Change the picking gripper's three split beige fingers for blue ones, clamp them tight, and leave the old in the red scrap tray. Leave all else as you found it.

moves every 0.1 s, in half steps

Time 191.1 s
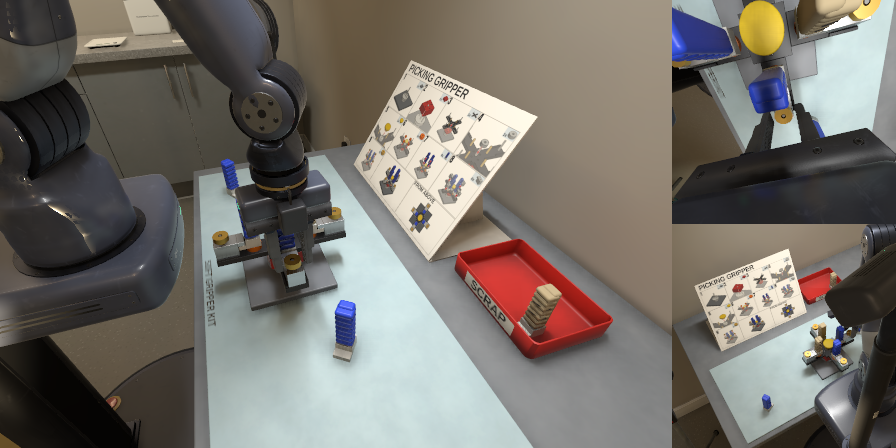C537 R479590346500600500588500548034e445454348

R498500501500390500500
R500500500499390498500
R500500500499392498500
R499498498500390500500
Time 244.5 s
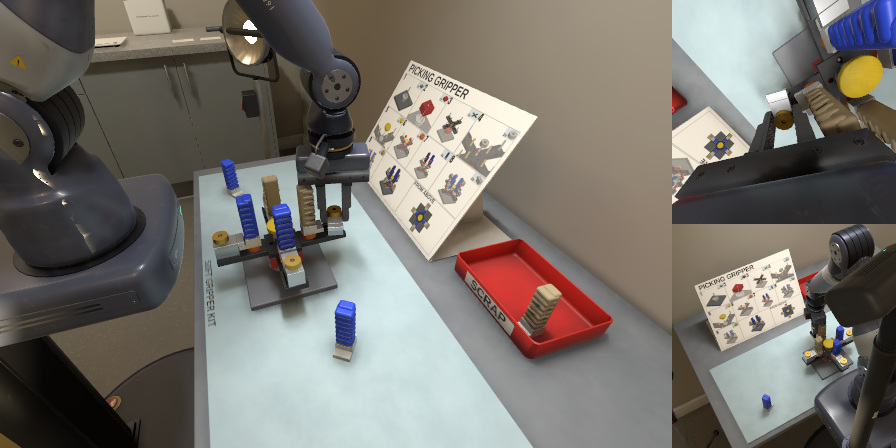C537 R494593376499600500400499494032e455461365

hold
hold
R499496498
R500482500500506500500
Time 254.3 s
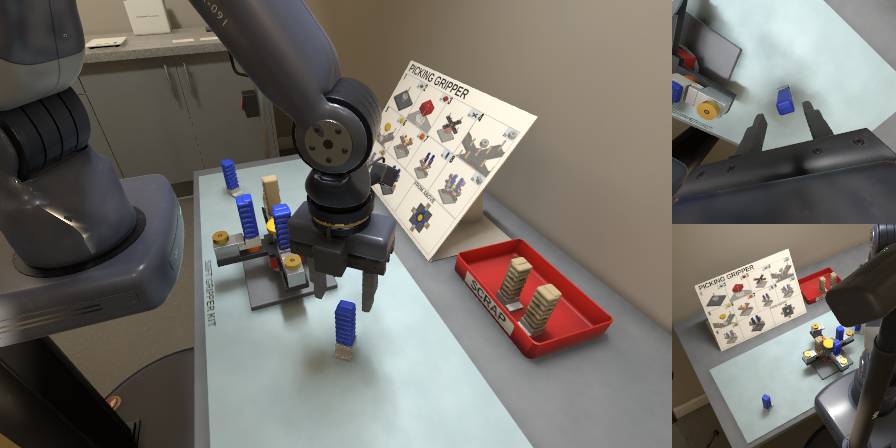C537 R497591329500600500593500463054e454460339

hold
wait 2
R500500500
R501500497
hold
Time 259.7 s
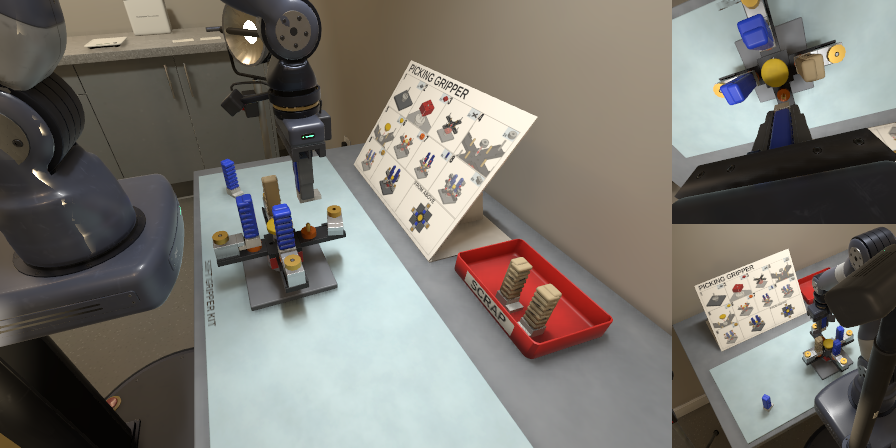C537 R483579373500600500468500595021e434450359

R500558500
R501542497
R499520498
hold
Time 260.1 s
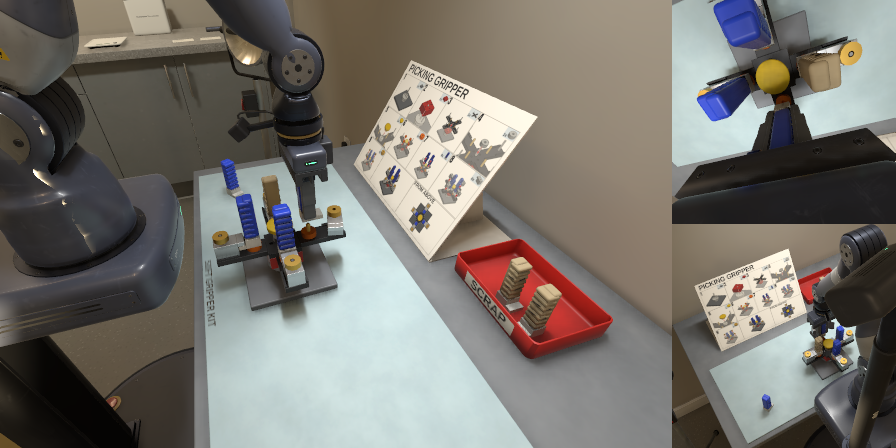C537 R483587373500600500468500595022e443454362

hold
hold
R499508498
R498516496
R498514496
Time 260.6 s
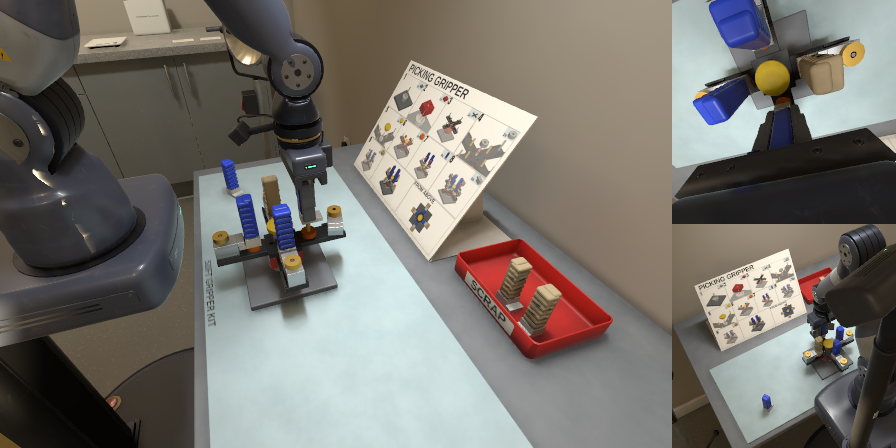C537 R483588373500600500468500595022e445455362

R499510498
R500508500
R500508500
hold
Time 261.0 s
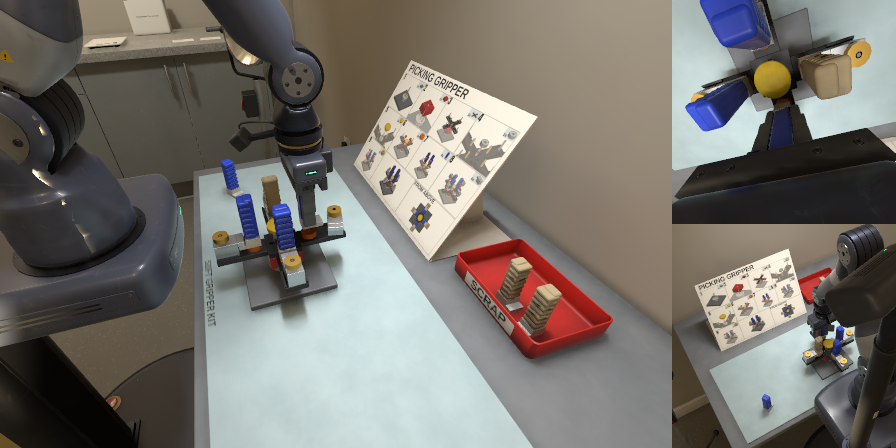C537 R483590373500600500468500595022e447456363

hold
R499500498500500500497
hold
hold
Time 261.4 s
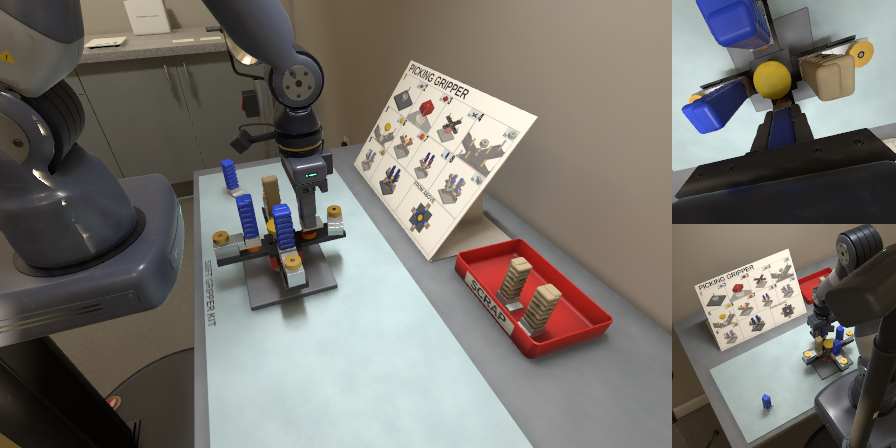C537 R483591372500600500468500595025e447456363

hold
R500498500500500500504
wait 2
R497500499
R497502499
R499508498
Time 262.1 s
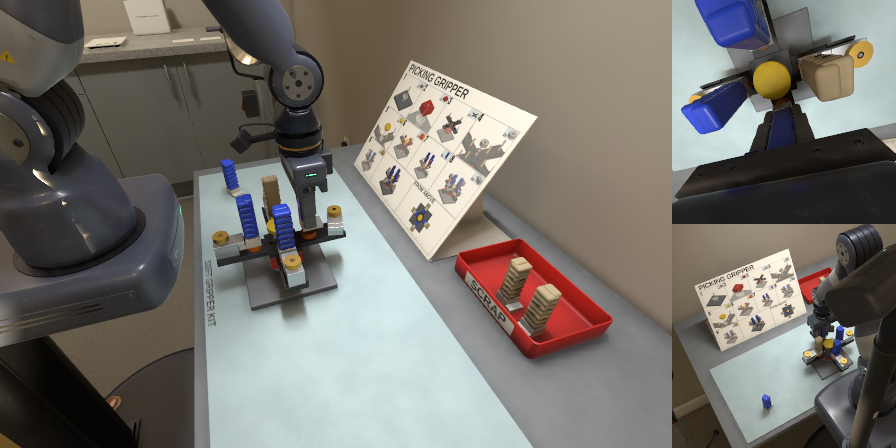C537 R483591373500600500468500595026e447456363

R499512498
R499512498
R499508498
hold
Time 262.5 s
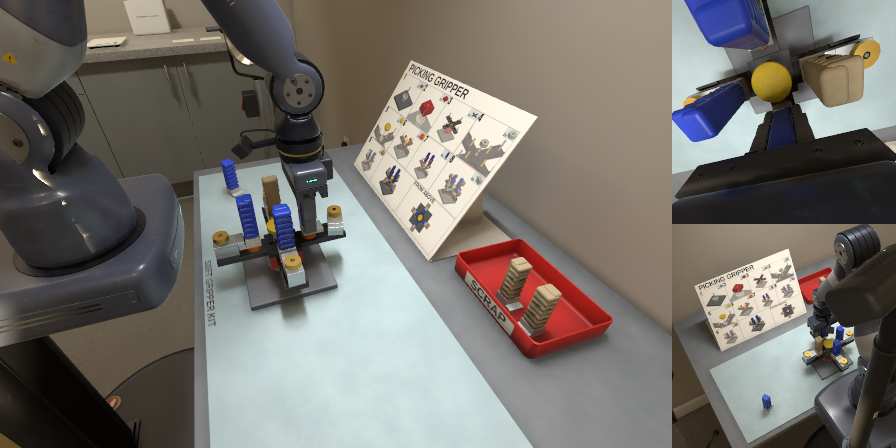C537 R483593372500600500468500595026e449457364

R500504500500500500504
hold
hold
hold
hold
R500500500
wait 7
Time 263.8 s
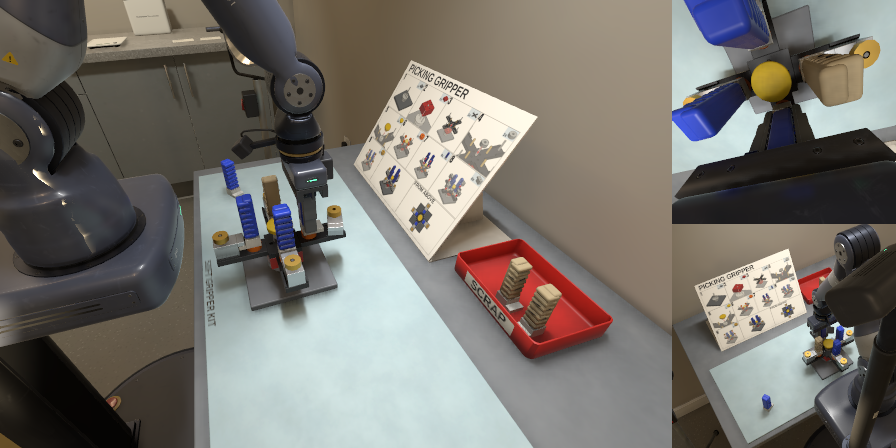C537 R483593373500600500468500595026e449457364

R499500498500500500512
hold
hold
hold
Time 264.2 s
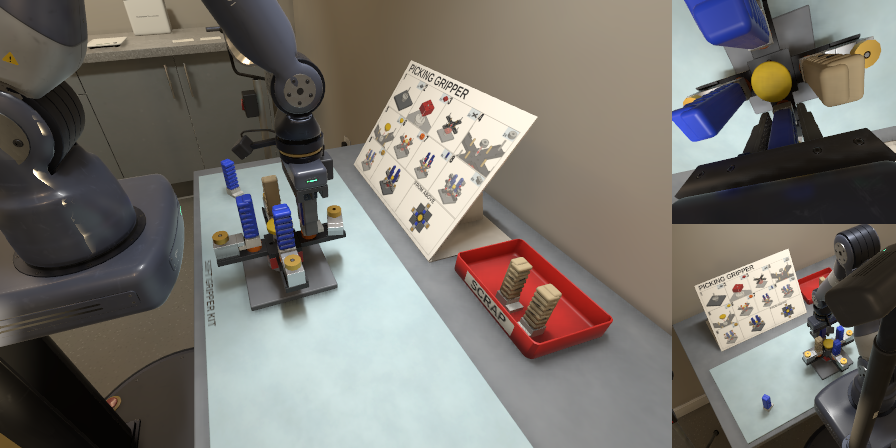C537 R483593372500600500468500595038e449457364

R500494500
R500476500
R503460501502500499500
R518462506
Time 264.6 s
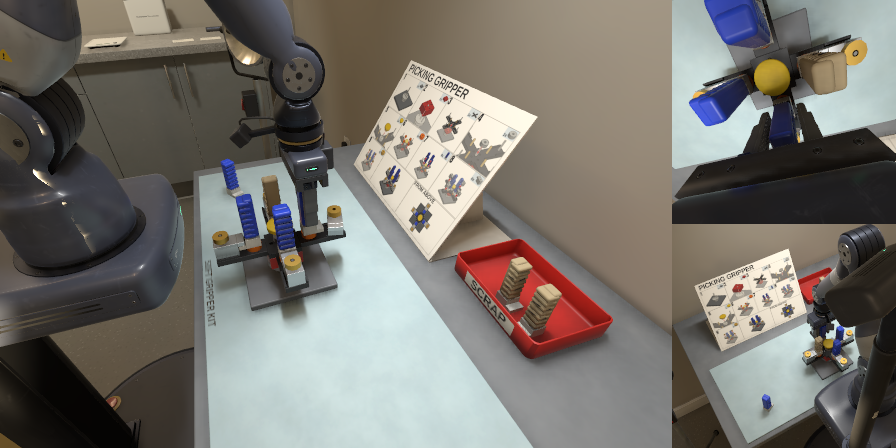C537 R483589373500600500468500595038e445455362

R538474512500498500496
R546490516500486500500
R543498515500468500500
R531500511500438500500
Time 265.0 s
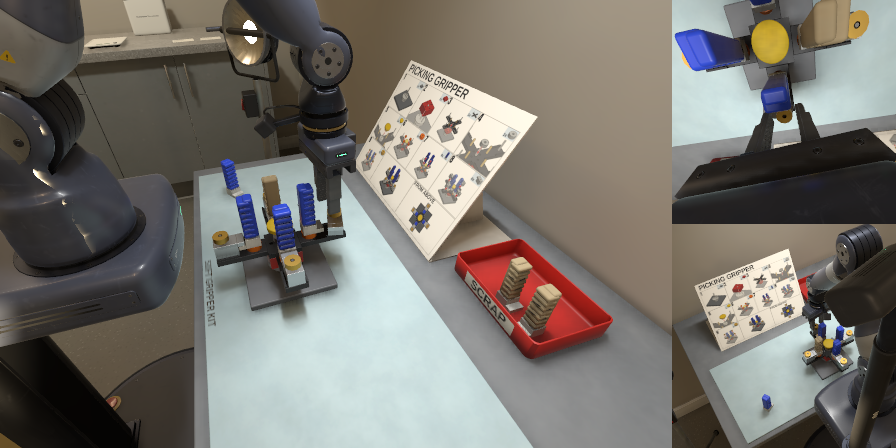C537 R493586376500600500452500588034e447456363

R518500506500412500500
R507502501499402498500
R499502498499402498500
R497502499500400500500
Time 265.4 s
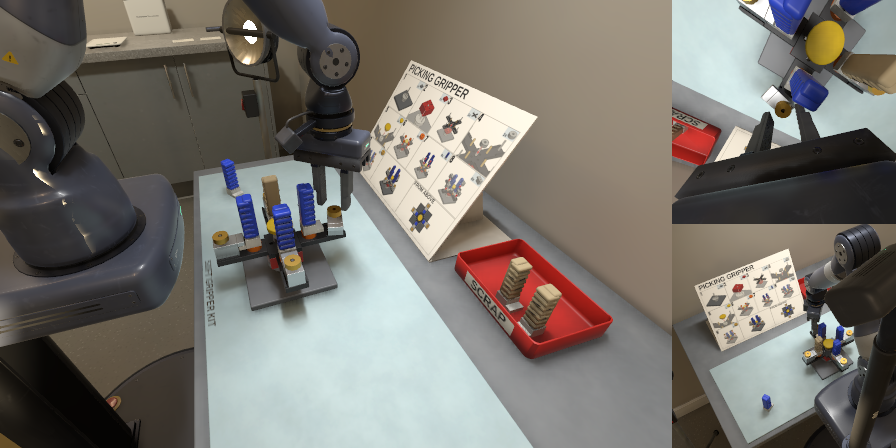C537 R494586377500600500406500533034e449457364

R499506498500410500500
R499516498500438500500
R499526498500470500500
R500530500500488500500
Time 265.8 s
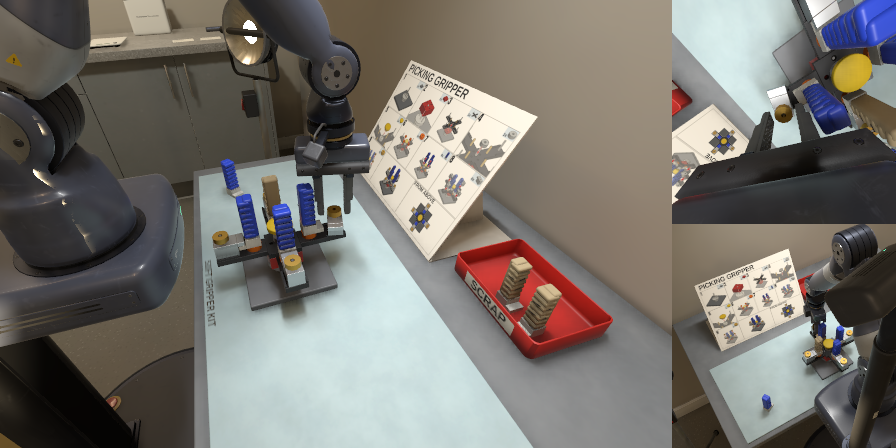C537 R494590377500600500400500494034e451459364

R500528500
R499514498
hold
R497500499
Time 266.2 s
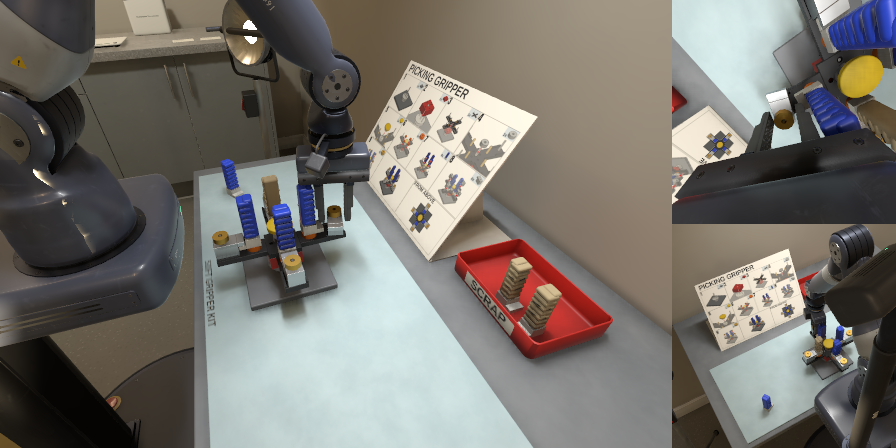C537 R494593376500600500400500493034e454461365

hold
R499500498500500500466
R499498498
hold
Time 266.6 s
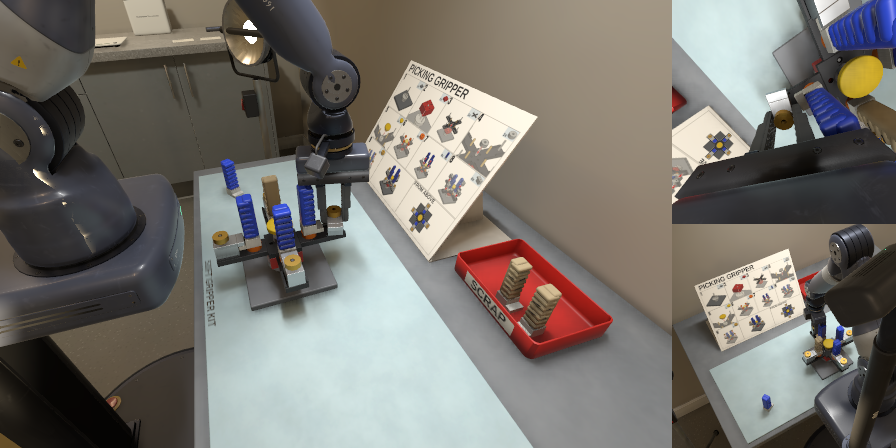C537 R494593376500600500400500493026e455461365

hold
hold
R500496500
R500494500
hold
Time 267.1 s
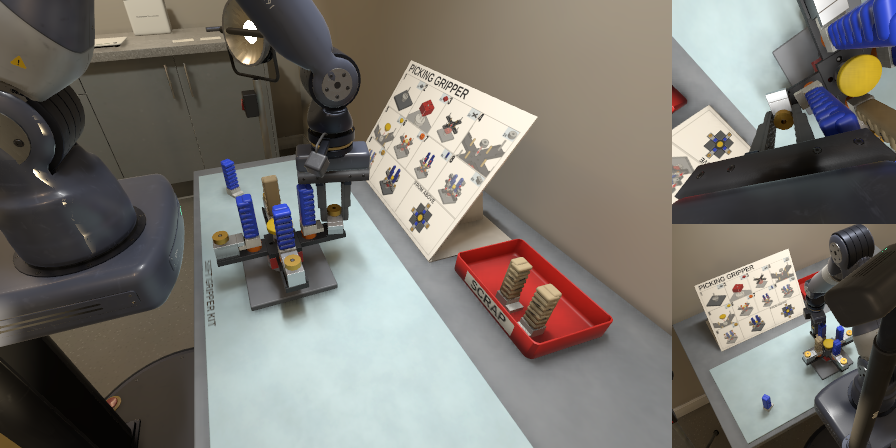C537 R494593377500600500400500494026e454460365

hold
R499498498500502500500
R499488498500514500500
R499480498500532500500
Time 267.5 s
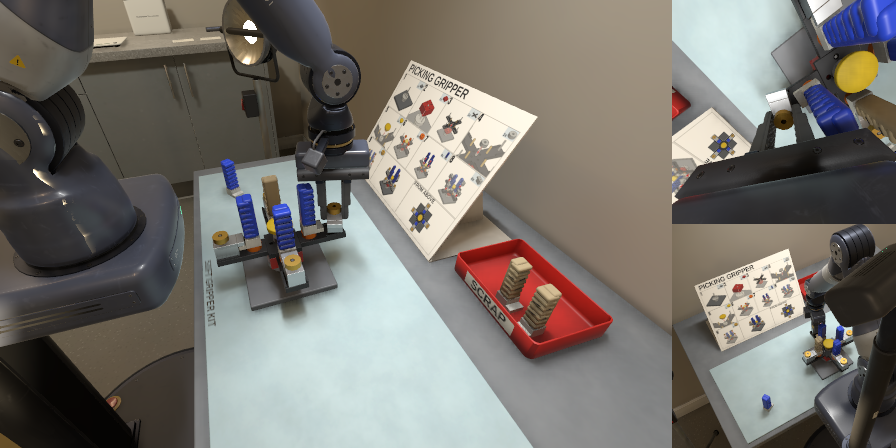C537 R494591377500600500400500501026e453460365

R499480498500560500500
R500484500500584500500
R500490500500596500500
R500494500500598500500
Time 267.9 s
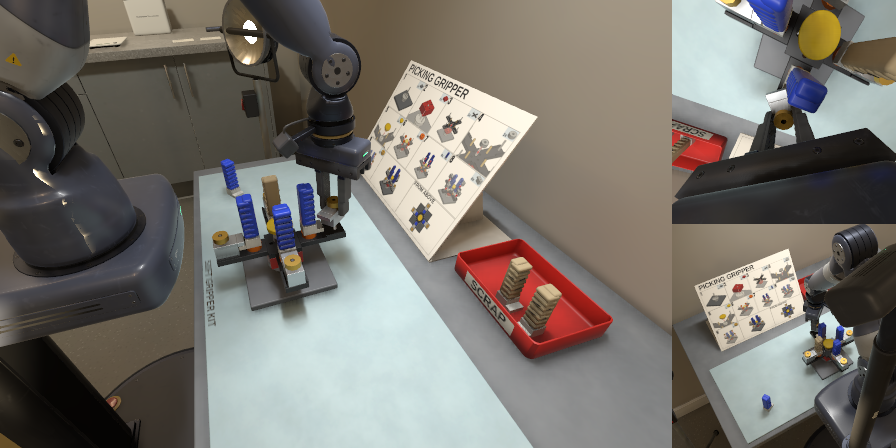C537 R494589377500600500420500560026e451458364

R499498498502598499500
R499500498502590499500
R497506499500564500500
R497512499500534500500
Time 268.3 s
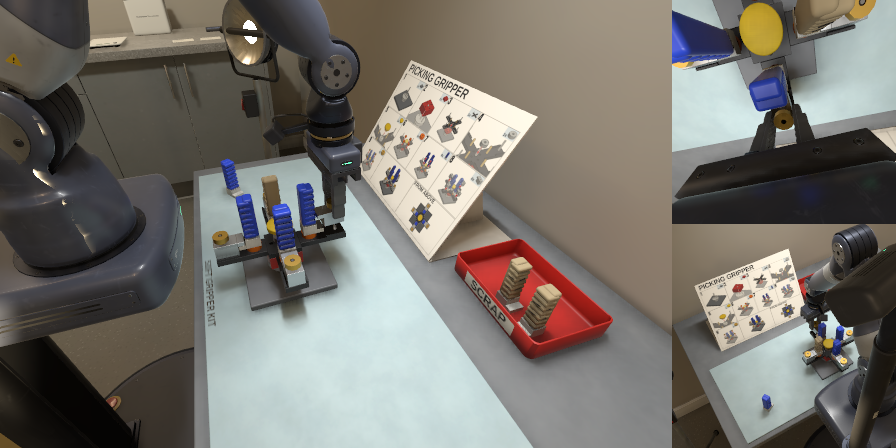C537 R494590377500600500465500594026e451459365

R497518499
R497520499
R497516499
R497512499
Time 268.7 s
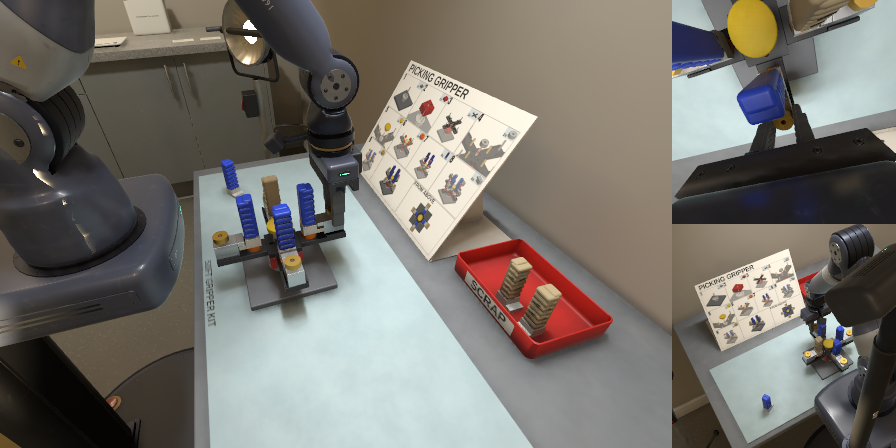C537 R494594376501600500467500595026e454461365

R497508499
hold
hold
hold
R497500499500502500510
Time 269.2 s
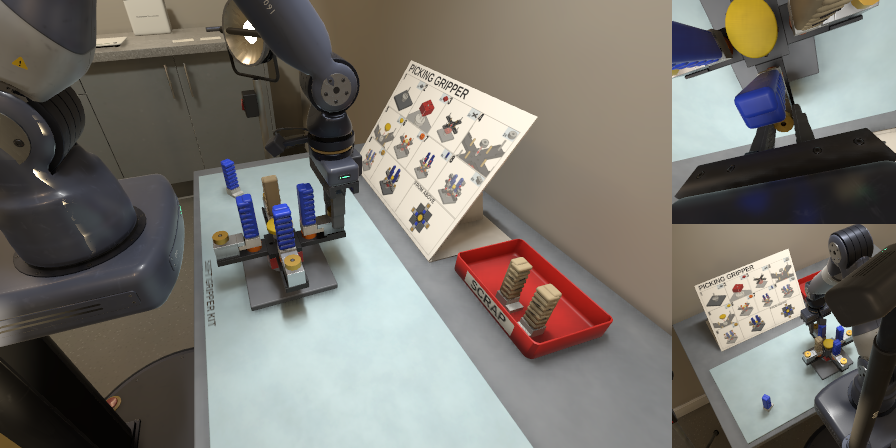C537 R494594376501600500468500595026e455461366

R497500499500502500508
hold
R500498500
R500490500
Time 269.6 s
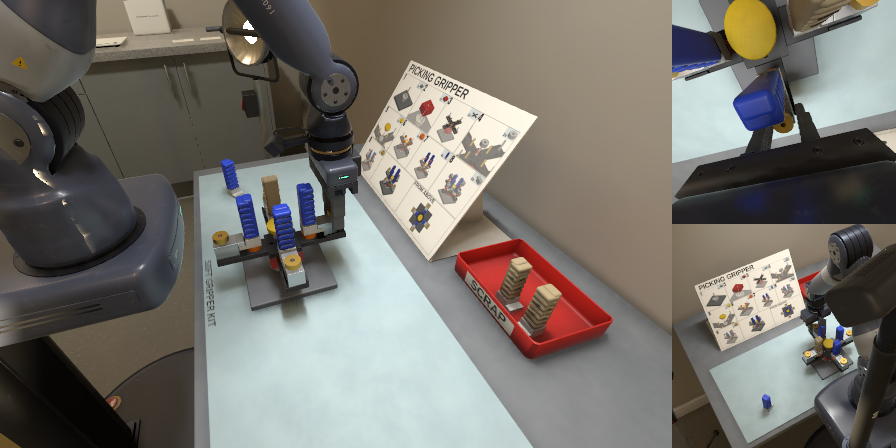C537 R494594377500600500468500595034e455461366

R499474498500498500500
R501472497500482500500
R499484498500456500500
R499494498500438500500
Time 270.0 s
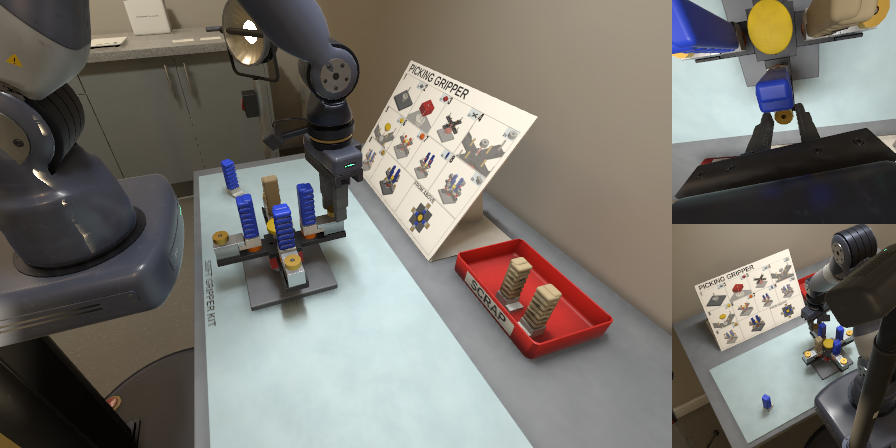C537 R494590376500600500448500586034e452459365

R499498498500432500500
R499498498500448500500
R497498499500474500500
hold
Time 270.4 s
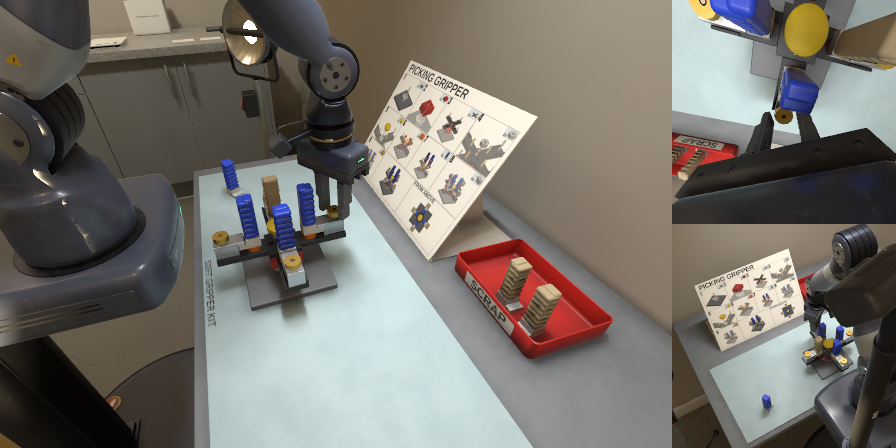C537 R494590376500600500425500566034e452459364

R500500500
hold
R499500498500502500467
hold
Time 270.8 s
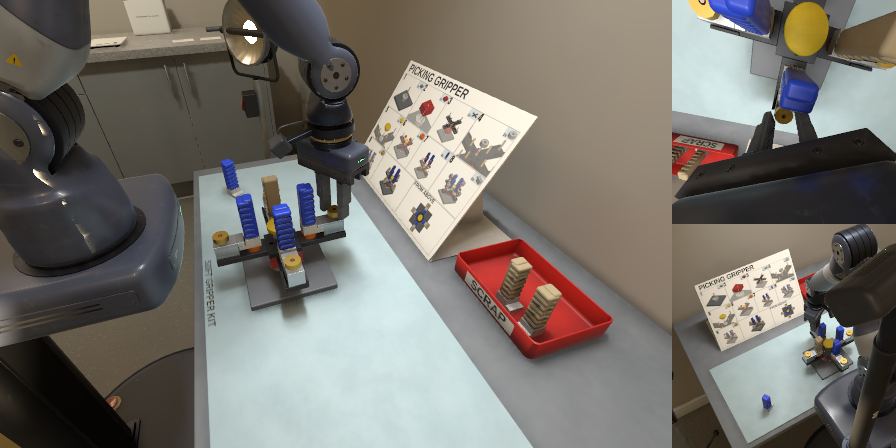C537 R494590376500600500425500566026e452459364

R499500498500500500500
hold
hold
hold
R499498498500522500500
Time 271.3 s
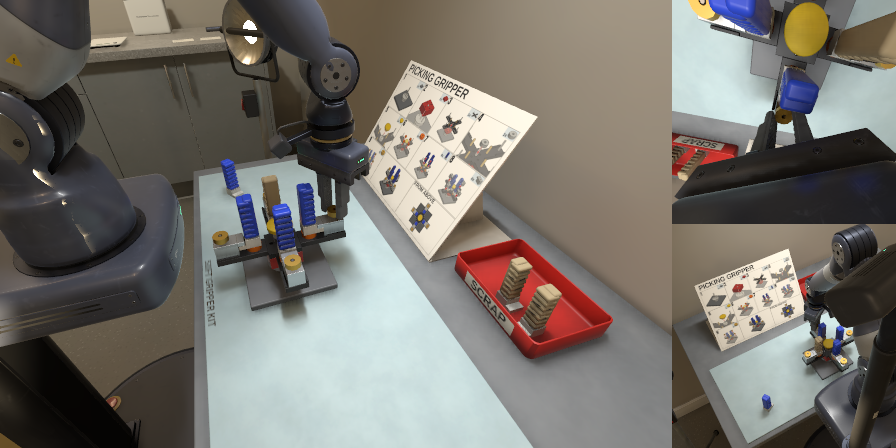C537 R494590376500600500426500567024e452459364

R499498498500564500500
R499500498500592500500
R499500498500600500500
R499498498501602502500
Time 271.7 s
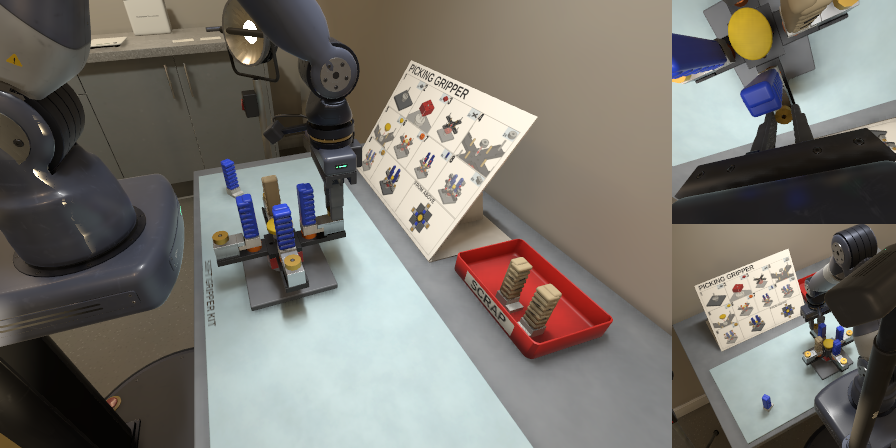C537 R494590376500600500475500597024e452459365

R499500498501604502500
R499500498500604500500
R499498498502602499500
R499498498502600499500
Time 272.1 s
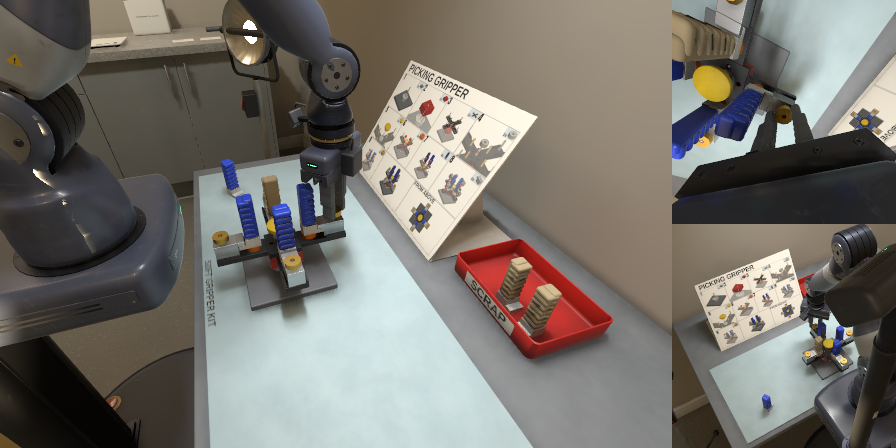C537 R494590376500600500558500581024e452459365

R499500498502602499500
R499500498502600499500
R499500498500602500500
R499500498500602500500
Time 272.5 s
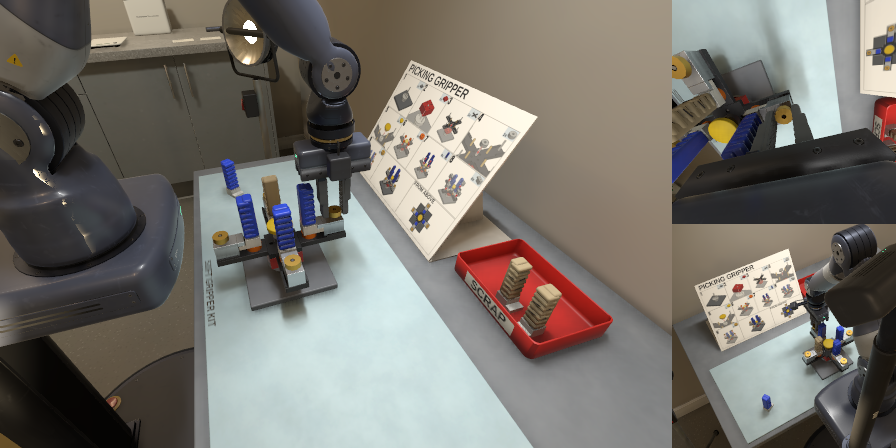C537 R494590376500600500598500519024e452459365

R499500498502602499500
R499498498502600499500
R499500498500602500500
R499500498500602500500
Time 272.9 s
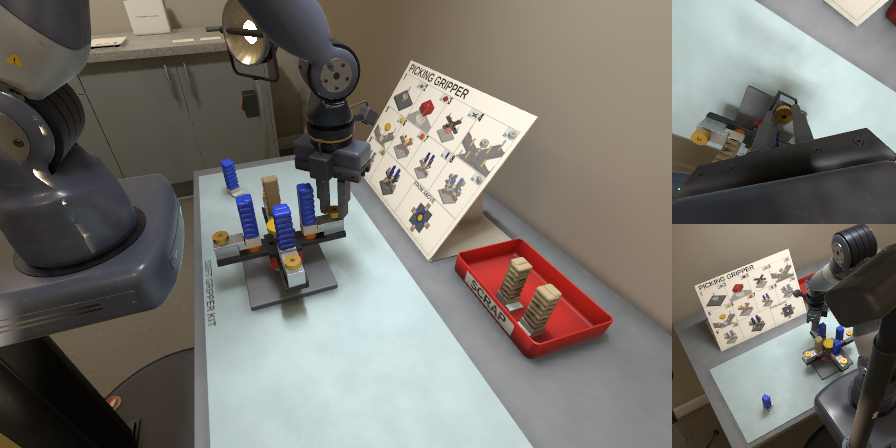C537 R494590376500600500589500454024e452459364

R499498498500602500500
R499498498500578500500
R499498498500536500500
R499498498500510500500
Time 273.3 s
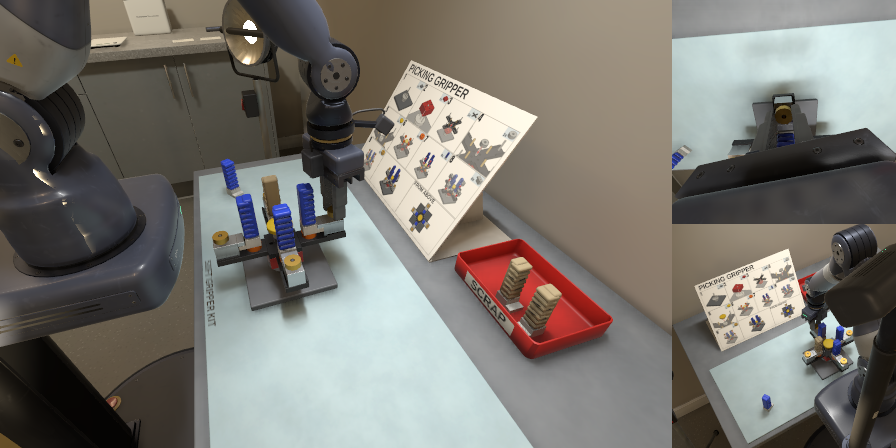C537 R494590376500600500552500414024e452459365

hold
hold
R499498498500500500510
hold
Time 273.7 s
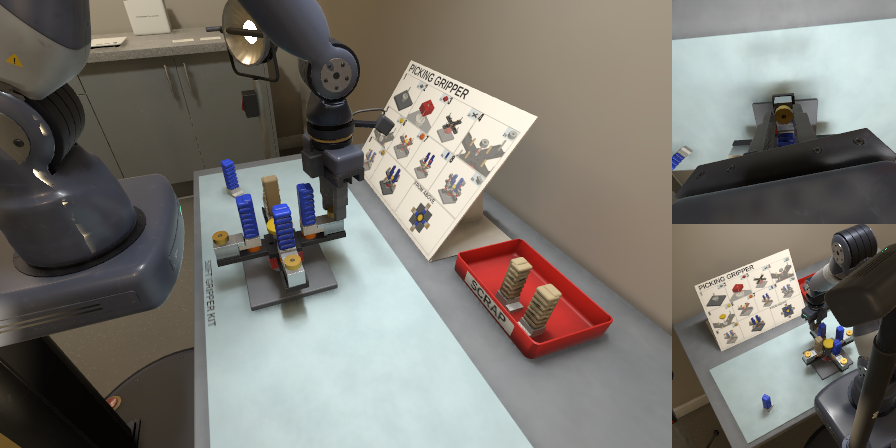C537 R494590376500600500551500414028e452459365

hold
hold
R498500501500474500500
R498500501500432500500
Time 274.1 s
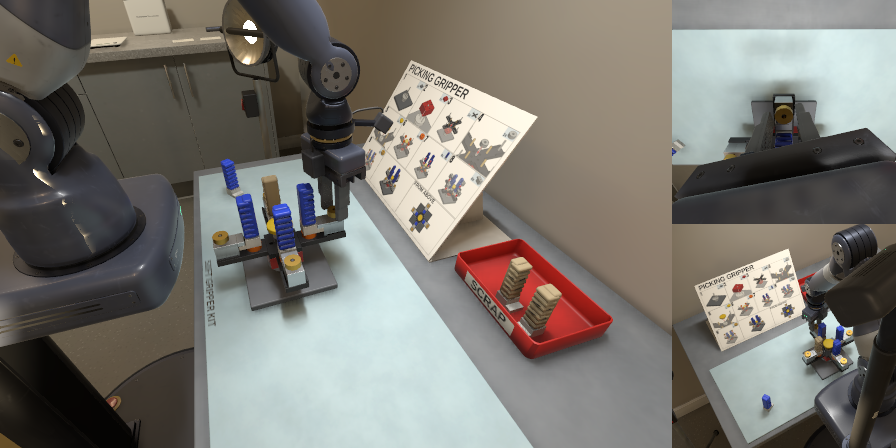C537 R494590376500600500558500418034e452459365

R499500498500402500500
R499500498500392500500
R499500498500390500500
R500498500500390500500
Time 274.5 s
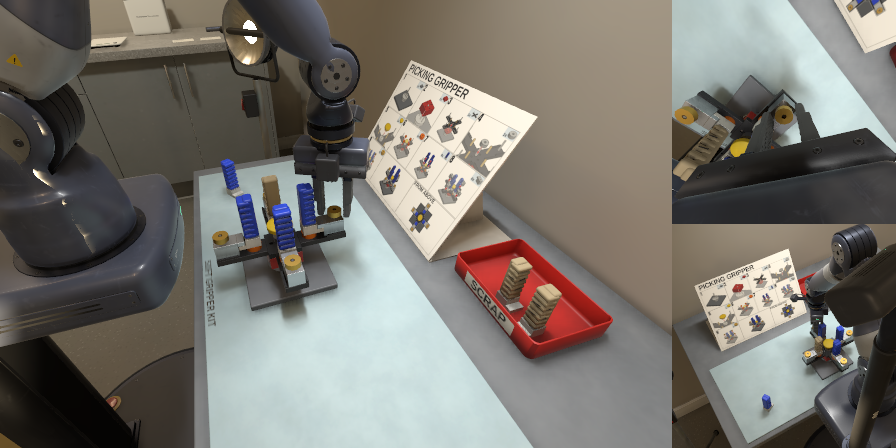C537 R494590376500600500600500492034e452459365

R500498500500390500500
R499498498499392498500
R499500498499392498500
R497500499500392500500
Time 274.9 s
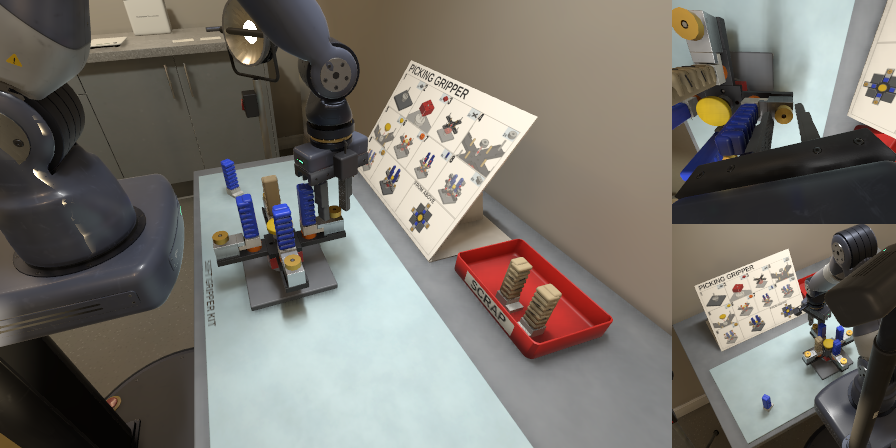C537 R494590376500600500580500560034e452459365

R497500499500392500500
R499498498500392500500
R500498500500390500500
R500500500500390500500
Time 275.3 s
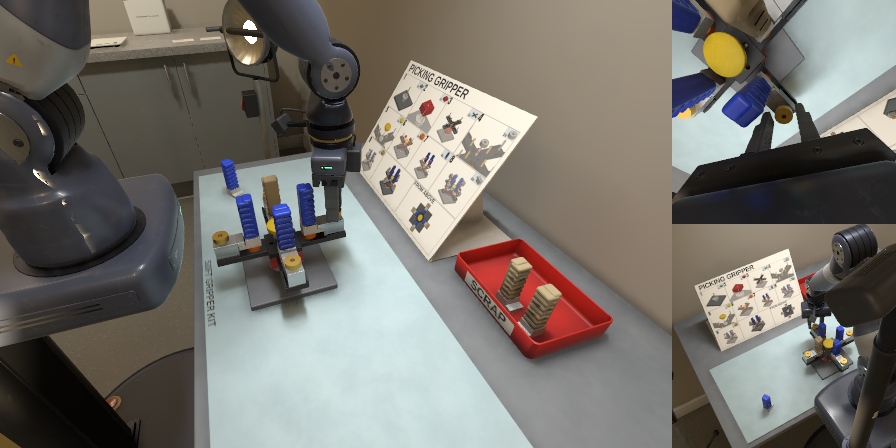C537 R494590376500600500500500600034e452459364

R499500498499390498500
R499498498499392498500
R499498498498390501500
R499500498498392501500
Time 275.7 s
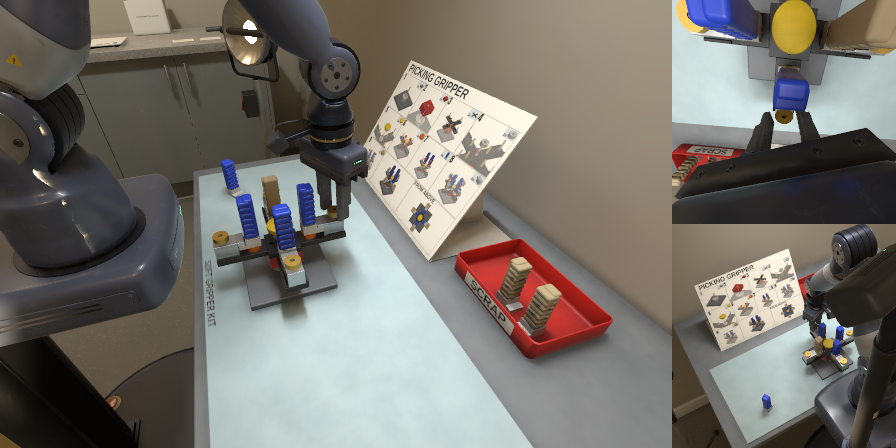C537 R494590376500600500427500568034e452459364

R498500501500392500500
R498500501499392498500
R499498498499392498500
R499498498500392500500
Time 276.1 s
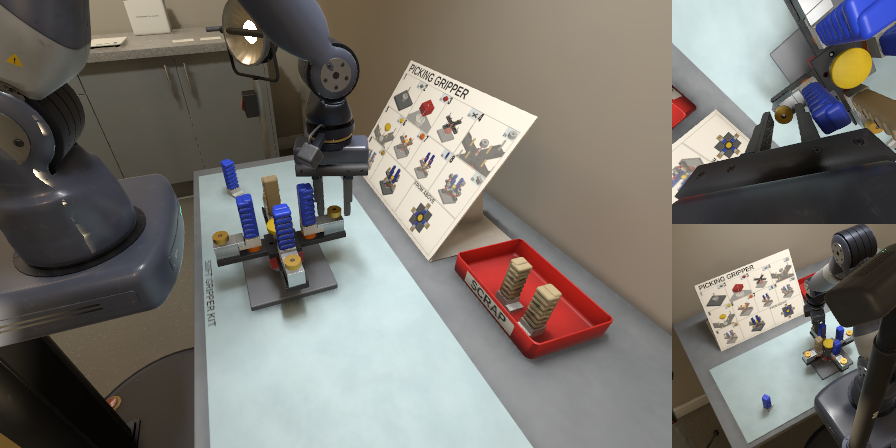C537 R494590376500600500400500493034e452459365

R499500498500392500500
R499500498500392500500
R499498498500390500500
R500498500499390498500
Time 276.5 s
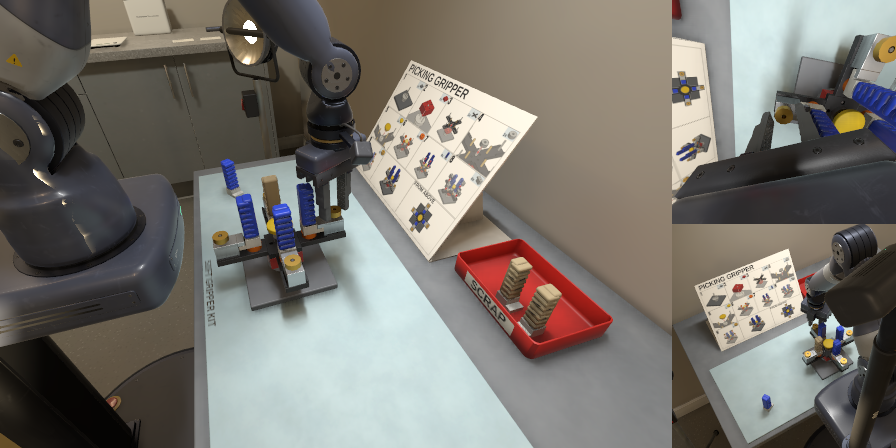C537 R494590376500600500437500422034e452459364

R500500500499392498500
R497500499500392500500
R499500498500416500500
R499498498500460500500
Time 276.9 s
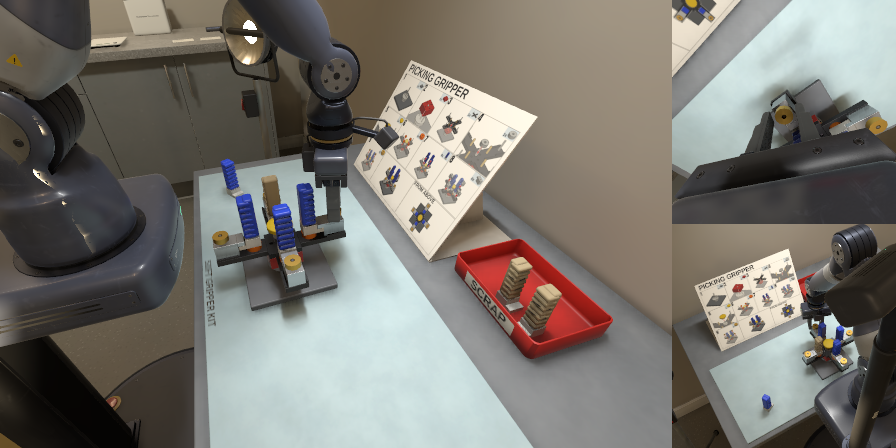C537 R494590376500600500500500400034e452459365

hold
hold
R499500498500500500466
hold
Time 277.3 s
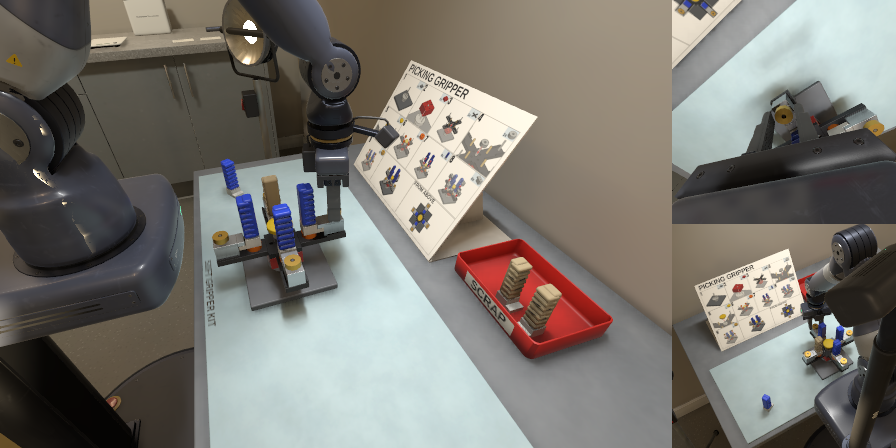C537 R494590376500600500502500400027e452459364

hold
hold
hold
hold
R499498498500526500500
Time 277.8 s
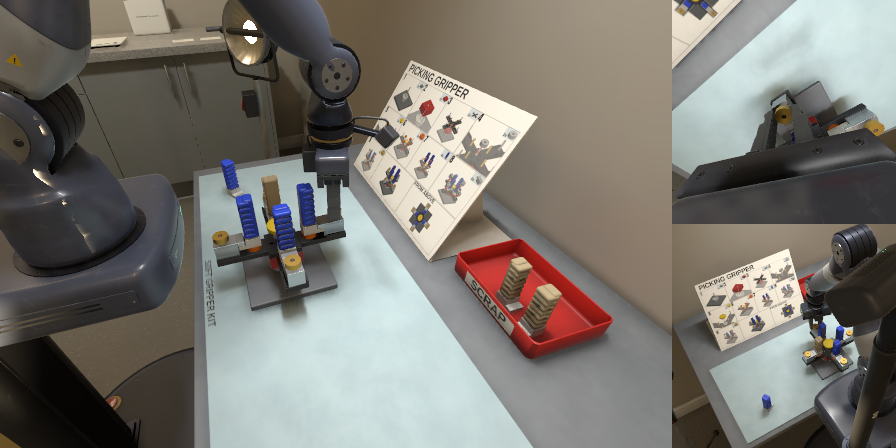C537 R494590376500600500500500400024e452459365

R499500498500568500500
R499500498500598500500
R499500498500608500500
R499500498500610500500
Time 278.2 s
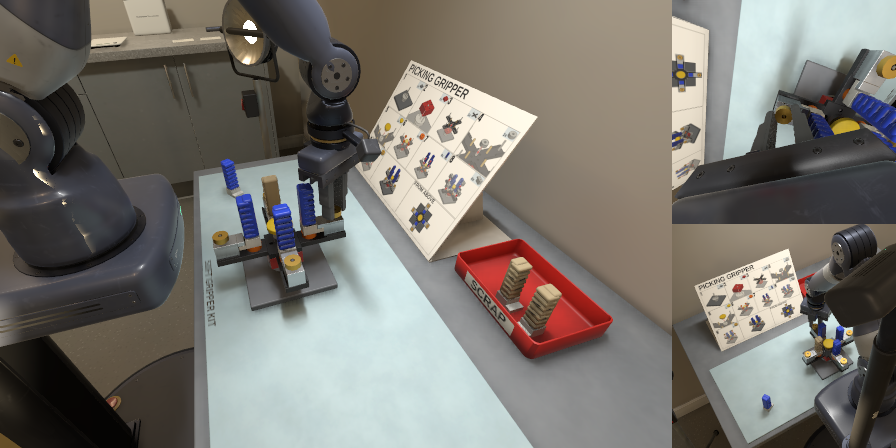C537 R494590376500600500433500425024e452459365

R499500498500608500500
R499500498500610500500
R499500498502610499500
R499500498502608499500
